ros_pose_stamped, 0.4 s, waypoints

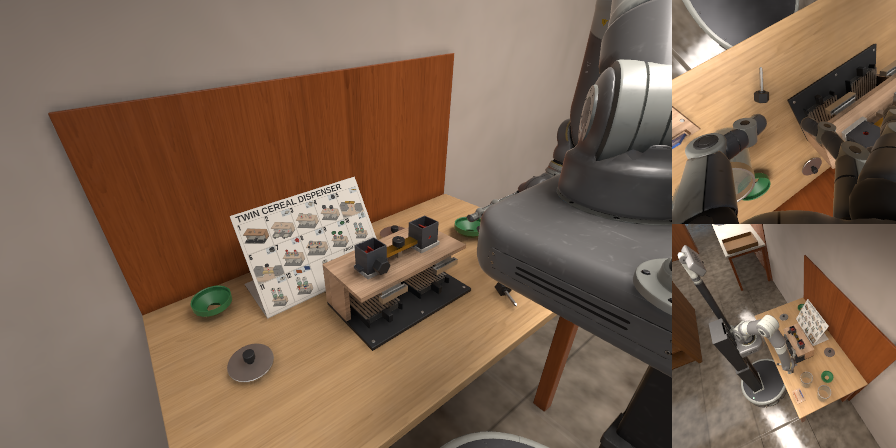R 312 -242 184, 18 34 -92, 45 80 38, 47, tips 0 -36 175, 30 124 157, 0 34 178, -30 125 157. Base. Camera -93 524 678, 76 -44 -48, -54 -84 -8
pose: {position: {x: 0.3118, y: -0.2415, z: 0.1841}, orientation: {x: 0.249, y: 0.949, z: 0.189, w: 0.046}}
gripper: {position: 0.0469}
thumb: {thumb_x: 0.0000, thumb_y: -0.0362, thumb_z: 0.1754}
index: {index_x: 0.0303, index_y: 0.1245, index_z: 0.1569}
middle: {middle_x: 0.0000, middle_y: 0.0341, middle_z: 0.1779}
ring: {ring_x: -0.0303, ring_y: 0.1246, ring_z: 0.1570}
base: {forward: 0.0000, left: 0.0000, turn_left: 0.000}

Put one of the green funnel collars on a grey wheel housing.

pose: {position: {x: 0.3164, y: -0.2424, z: 0.0583}, orientation: {x: 0.248, y: 0.949, z: 0.188, w: 0.050}}
gripper: {position: 0.0468}
thumb: {thumb_x: 0.0000, thumb_y: -0.0363, thumb_z: 0.1754}
index: {index_x: 0.0303, index_y: 0.1238, index_z: 0.1577}
middle: {middle_x: 0.0000, middle_y: 0.0335, middle_z: 0.1779}
base: {forward: -0.0001, left: 0.0000, turn_left: 0.000}
